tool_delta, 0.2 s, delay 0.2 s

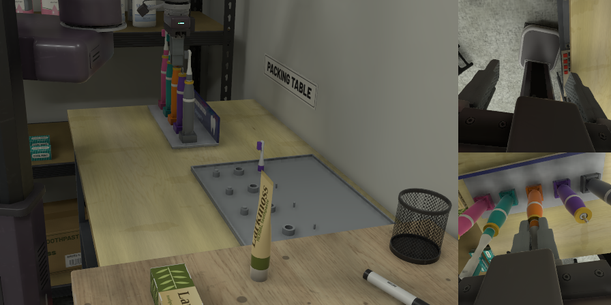R -125 358 1470, 0 100 1, 31 1 -95, 13. L -541 222 1410, 0 100 0, 100 0 -5, 94. Base. Camera 549, 2 39 92, 100 -5 0

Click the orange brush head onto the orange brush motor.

R500500500500499500514 L503502500500500500500 B500500500
